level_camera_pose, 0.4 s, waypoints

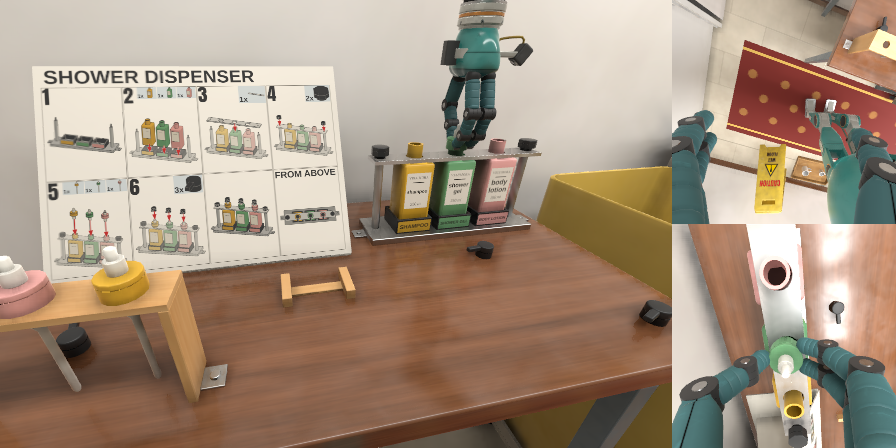R 199 99 509, -1 100 1, 12 1 -99, 25, tips 0 -21 145, 12 20 146, -12 21 147. L -445 -87 -54, 0 100 0, 89 0 45, 126, tips 0 75 145, 12 -74 147, -12 -74 147. Base. Head -27 27. Camera 264, 0 45 89, 100 0 0
R550525377499600501512501401025t500500500i500500500m500500500 L389478236500600500589500545126t500500500i500500500m500500500 B500500500 E500500

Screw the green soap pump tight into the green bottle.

R550525377500600501428500430009t500512496i500491498m500489497
